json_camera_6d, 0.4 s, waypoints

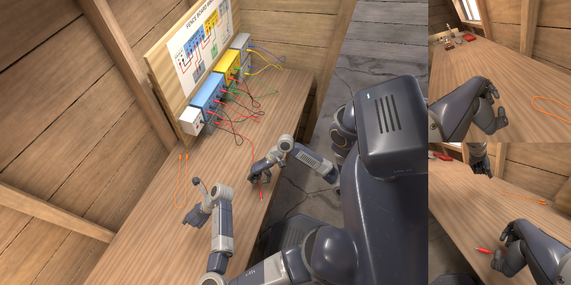R 216 196 1044, 12 87 47, -98 4 17, 11, tips 18 29 106, 17 66 108, 6 43 74, -10 40 66, -22 39 60. L -94 311 956, -17 29 94, 68 -66 32, 10, tips 18 -29 106, 17 -65 108, 7 -43 74, -10 -40 66, -21 -39 59. Base. Camera 1047, -16 -57 -81
{"right": {"position": [0.216, 0.196, 1.044], "rotation": [-0.129, 0.483, -0.866, -0.985, 0.042, 0.170], "gripper": 0.011, "thumb": [0.018, 0.029, 0.106], "index": [0.017, 0.066, 0.108], "middle": [0.006, 0.043, 0.074], "ring": [-0.010, 0.040, 0.066], "little": [-0.022, 0.039, 0.060]}, "left": {"position": [-0.094, 0.311, 0.956], "rotation": [-0.714, -0.695, 0.089, 0.680, -0.657, 0.324], "gripper": 0.010, "thumb": [0.018, -0.029, 0.106], "index": [0.017, -0.065, 0.108], "middle": [0.007, -0.043, 0.074], "ring": [-0.010, -0.040, 0.066], "little": [-0.021, -0.039, 0.059]}, "base": [0.000, 0.000, 0.000]}

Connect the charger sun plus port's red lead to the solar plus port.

{"right": {"position": [0.219, 0.205, 1.055], "rotation": [-0.116, 0.487, -0.866, -0.985, 0.058, 0.165], "gripper": 0.011, "thumb": [0.017, 0.028, 0.107], "index": [0.017, 0.065, 0.108], "middle": [0.006, 0.044, 0.074], "ring": [-0.010, 0.041, 0.066], "little": [-0.021, 0.039, 0.059]}, "left": {"position": [-0.094, 0.311, 0.956], "rotation": [-0.713, -0.695, 0.089, 0.681, -0.657, 0.325], "gripper": 0.010, "thumb": [0.018, -0.029, 0.106], "index": [0.017, -0.065, 0.108], "middle": [0.007, -0.044, 0.075], "ring": [-0.010, -0.040, 0.065], "little": [-0.021, -0.039, 0.059]}, "base": [0.000, 0.000, 0.000]}
